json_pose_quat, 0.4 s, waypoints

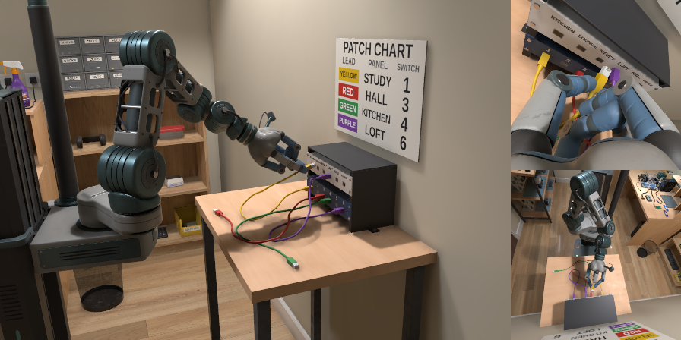R 581 19 994, 81 -12 -57, -15 -99 1, 8, tips 0 -12 158, -15 0 129, 0 14 160, 23 0 97. Base. Camera 233 -1149 1372, 18 94 -30, 98 -20 -4
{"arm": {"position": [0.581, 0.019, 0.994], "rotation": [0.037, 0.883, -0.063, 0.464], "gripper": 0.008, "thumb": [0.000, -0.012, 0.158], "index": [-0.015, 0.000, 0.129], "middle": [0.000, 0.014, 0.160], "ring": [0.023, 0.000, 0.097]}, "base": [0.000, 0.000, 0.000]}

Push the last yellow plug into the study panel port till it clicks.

{"arm": {"position": [0.579, 0.012, 0.998], "rotation": [0.046, 0.921, 0.029, 0.385], "gripper": 0.000, "thumb": [0.000, -0.002, 0.152], "index": [-0.018, 0.000, 0.127], "middle": [0.000, -0.003, 0.151], "ring": [0.024, 0.000, 0.098]}}
